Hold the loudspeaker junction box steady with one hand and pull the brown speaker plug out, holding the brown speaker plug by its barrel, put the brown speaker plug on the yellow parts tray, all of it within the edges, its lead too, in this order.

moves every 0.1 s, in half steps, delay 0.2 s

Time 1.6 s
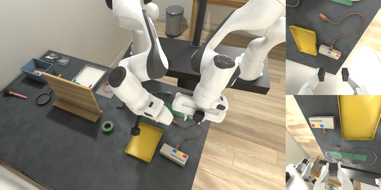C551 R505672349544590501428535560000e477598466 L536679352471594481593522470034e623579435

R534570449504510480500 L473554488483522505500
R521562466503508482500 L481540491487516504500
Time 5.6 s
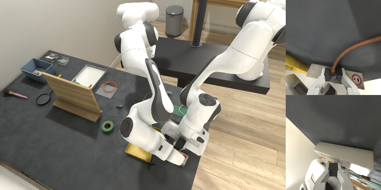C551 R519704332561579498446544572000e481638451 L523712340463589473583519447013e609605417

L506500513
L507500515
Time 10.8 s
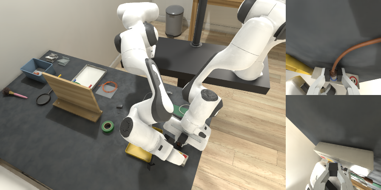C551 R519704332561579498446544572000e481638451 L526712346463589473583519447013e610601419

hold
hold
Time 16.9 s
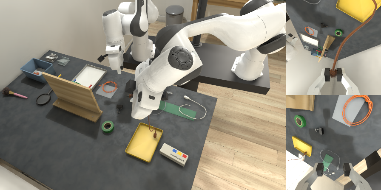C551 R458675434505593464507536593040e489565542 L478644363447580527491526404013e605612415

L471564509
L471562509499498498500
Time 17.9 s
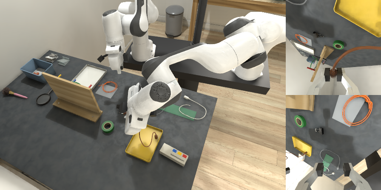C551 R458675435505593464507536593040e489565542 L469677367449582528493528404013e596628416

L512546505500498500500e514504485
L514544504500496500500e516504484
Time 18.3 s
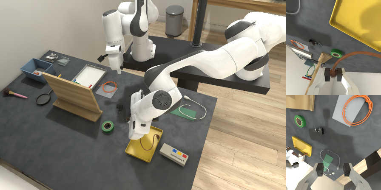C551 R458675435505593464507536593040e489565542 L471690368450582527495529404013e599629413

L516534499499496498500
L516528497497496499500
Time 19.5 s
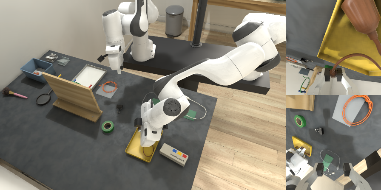C551 R458675435505593464507536593040e489565542 L482706364454586521497521402013e604628409

L512514492499506492500
L509512495499506492500
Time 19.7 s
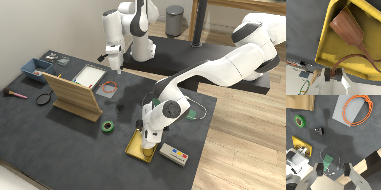C551 R458675434505593464507536593040e489565542 L484708364456587521495522402013e604628409

L507508496500504494500
hold
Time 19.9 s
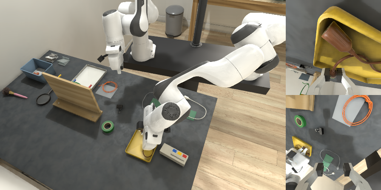C551 R458675435505593464507536593040e489565542 L485709363459589522494522403013e604629409

L500502500
hold
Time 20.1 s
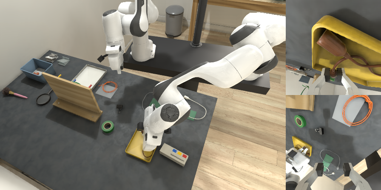C551 R458675434505593464507536593040e489565542 L486710362462589523493522403013e603630409

hold
hold
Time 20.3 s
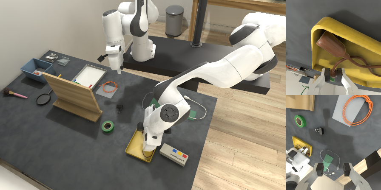C551 R458675435505593464507536593040e489565542 L486710362462590523493522403013e603630409

hold
L500498500
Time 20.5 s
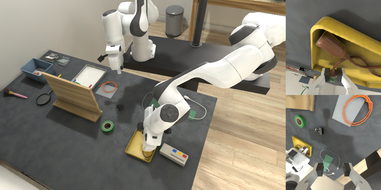C551 R458675435505593464507536593040e489565542 L486711362462590523493522403013e603630409

hold
hold
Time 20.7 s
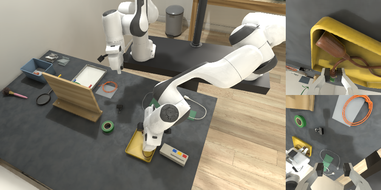C551 R458675435505593464507536593040e489565542 L486711362462590523493522403013e603630409

hold
L500500500500500500510
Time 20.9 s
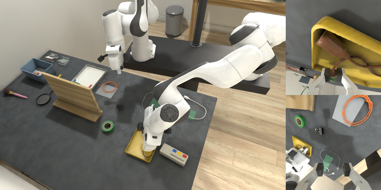C551 R458675434505593464507536593040e489565542 L486710362462590523493522403013e603630409

hold
hold
hold
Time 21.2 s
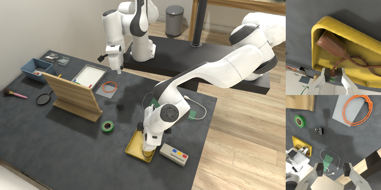C551 R458675434505593464507536593040e489565542 L486710362462590523493522403021e603630409

L500498500
L500484500
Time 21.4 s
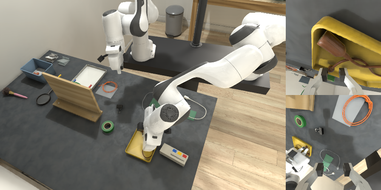C551 R458675435505593464507536593040e489565542 L486710362462590523493522403023e603630409

L500468500
L504454499
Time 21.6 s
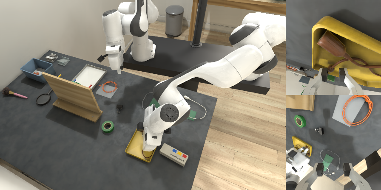C551 R458675434505593464507536593040e489565542 L486710362462590523493522403023e603630409

L507450496500500500508
L519442488
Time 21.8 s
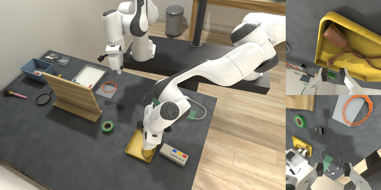C551 R458675434505593464507536593040e489565542 L486704362462590523493522403023e604626409

L532432482500500500517
L540422475
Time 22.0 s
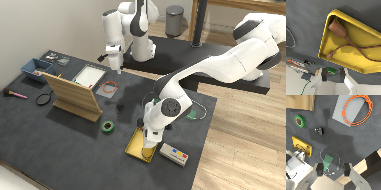C551 R458675434505593464507536593040e489565542 L487700362462590523493522403023e605625409

L542418474500502500507
L540422475
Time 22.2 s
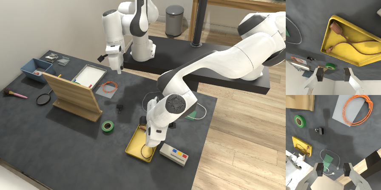C551 R458675435505593464507536593040e489565542 L492690359461590522493521403040e610616409

L538430475500500500503
L528448483
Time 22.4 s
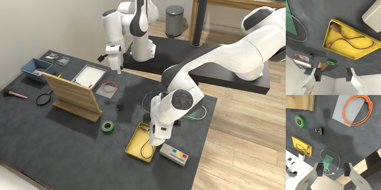C551 R458675435505593464507536593040e489565542 L495683357462590522492521403047e612614409

L520464490
L508484493
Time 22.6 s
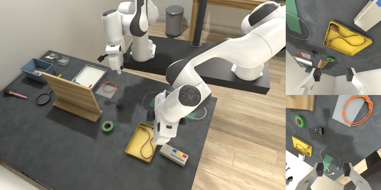C551 R458675435505593464507536593040e489565542 L500675354461590522492521402050e617608410

hold
hold
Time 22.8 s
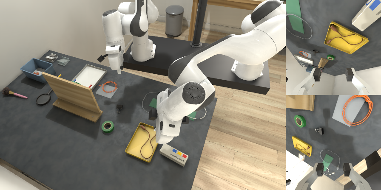C551 R458675434505593464507536593040e489565542 L501673353461590522492521403050e617607410

hold
L500498500
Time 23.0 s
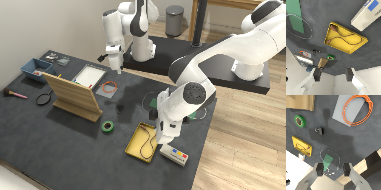C551 R458675434505593464507536593040e489565542 L501673353462590523492521403050e618607410

hold
hold
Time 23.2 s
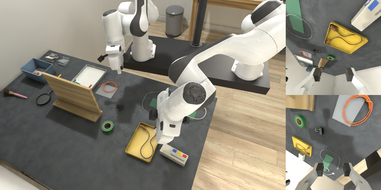C551 R458675434505593464507536593040e489565542 L501673353462590523492521403050e617607410

hold
hold
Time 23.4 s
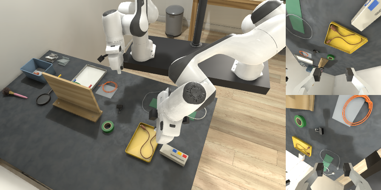C551 R458675435505593464507536593040e489565542 L501673353462590523492521403050e617607410

hold
hold
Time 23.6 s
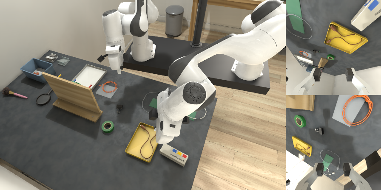C551 R458675435505593464507536593040e489565542 L501673353462590523492521403050e617607410

hold
hold
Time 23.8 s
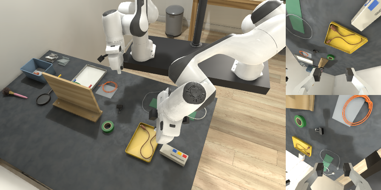C551 R458675435505593464507536593040e489565542 L501673353462590523492521403050e617607410

done
